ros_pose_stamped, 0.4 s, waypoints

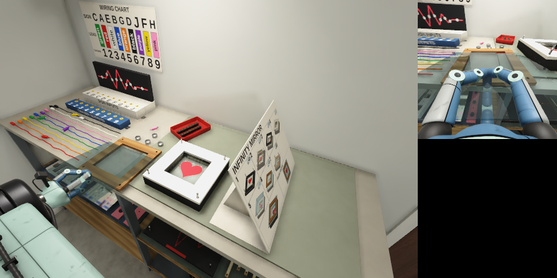R 522 394 900, 85 -52 -5, -48 -75 -46, 0, tips 0 -6 143, 4 3 142, -10 5 144. Base. Camera 9 0 1445, 79 -7 -61, -6 -100 3
pose: {position: {x: 0.5219, y: 0.3942, z: 0.9001}, orientation: {x: 0.633, y: -0.355, z: 0.687, w: 0.023}}
gripper: {position: 0.0000}
thumb: {thumb_x: 0.0000, thumb_y: -0.0064, thumb_z: 0.1427}
index: {index_x: 0.0040, index_y: 0.0027, index_z: 0.1419}
middle: {middle_x: -0.0100, middle_y: 0.0052, middle_z: 0.1435}
base: {forward: 0.0000, left: 0.0000, turn_left: 0.000}

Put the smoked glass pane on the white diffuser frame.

pose: {position: {x: 0.5199, y: 0.3943, z: 0.9041}, orientation: {x: 0.604, y: -0.341, z: 0.720, w: 0.023}}
gripper: {position: 0.0168}
thumb: {thumb_x: 0.0000, thumb_y: 0.0101, thumb_z: 0.1313}
index: {index_x: -0.0180, index_y: -0.0103, index_z: 0.1238}
middle: {middle_x: 0.0152, middle_y: -0.0089, middle_z: 0.1243}
base: {forward: 0.0004, left: 0.0005, turn_left: 0.000}
